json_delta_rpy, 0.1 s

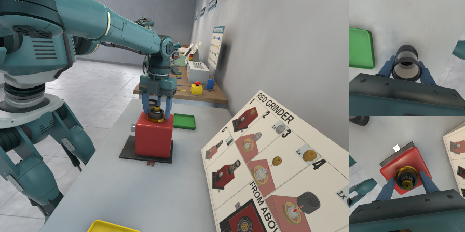R 488 -30 154, 1 0 -100, 99 -16 1, 66. L 402 198 64, 1 0 -100, -100 -6 -1, 58. Base. Camera 624 -562 408, -12 89 -43, 98 19 11

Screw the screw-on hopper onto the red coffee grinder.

{"left": {"position": {"x": 0.1, "y": 0.0, "z": 0.0}, "rotation": {"roll": -0.2, "pitch": 0.5, "yaw": -0.1}, "grip": 0.17}}
